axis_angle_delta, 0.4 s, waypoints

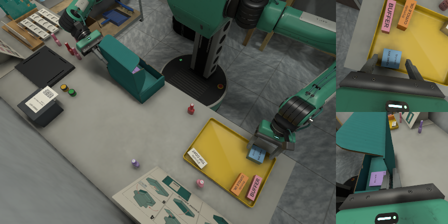R 592 -99 134, -2 85 -53, 100 3 0, 6. L 460 610 59, 37 9 -93, 23 -97 0, 77. Base. Camera 832 481 752, -33 -31 -89, -67 74 -1

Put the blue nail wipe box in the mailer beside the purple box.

right position: 0.0 0.0 -0.1; rotation: -0.92 0.27 -0.28 0.1; gripper: 0.0
left position: 0.0 0.0 -3.3; rotation: 0.64 -0.49 0.59 0.4; gripper: 4.9
base: 0.0 0.0 0.0
